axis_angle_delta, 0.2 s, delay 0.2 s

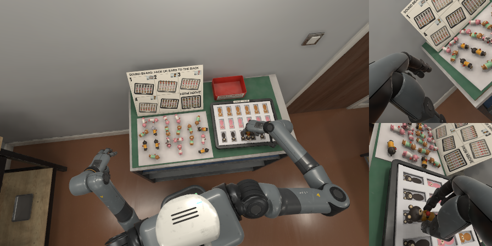R 321 -486 986, 1 0 -100, 77 64 1, 6, tips 16 30 123, 25 61 125, 6 45 63, -14 42 56. L 418 249 1112, 0 -1 -100, -89 45 0, 96, tips 17 13 122, 29 -106 123, 6 -107 125, -18 -107 121. Base. Camera 129 -19 2093, 33 -13 -93, -39 -92 -1

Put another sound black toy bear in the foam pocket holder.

right position: -1.3 -8.6 -0.8; rotation: 0.01 0.03 1.00 15.4; gripper: 0.0; thumb: 0.4 1.1 -0.3; index: -0.1 -1.0 -0.3; ring: 0.0 0.0 0.0
left position: 0.1 0.0 0.0
base: 0.0 0.0 0.0
